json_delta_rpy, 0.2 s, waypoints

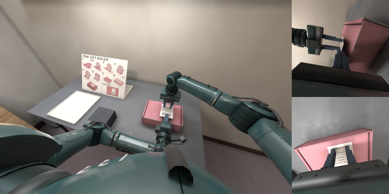R 542 -19 88, 1 0 -100, -3 -100 0, 30. L 451 -19 93, 99 -3 -15, -15 0 -99, 0. Base. Head 14 44. Camera 108 19 565, 70 17 -69, 24 -97 0

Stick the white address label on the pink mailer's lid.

{"right": {"position": {"x": 0.0, "y": 0.0, "z": -5.0}, "rotation": {"roll": 0.0, "pitch": 0.1, "yaw": 0.1}}, "left": {"position": {"x": -0.7, "y": 0.4, "z": 1.2}, "rotation": {"roll": -0.5, "pitch": -0.1, "yaw": 0.0}, "grip": 0.14}, "base": {"forward": 0.0, "left": 0.2, "turn_left": 0.0}, "head": {"pan": -0.2, "tilt": 0.0}}
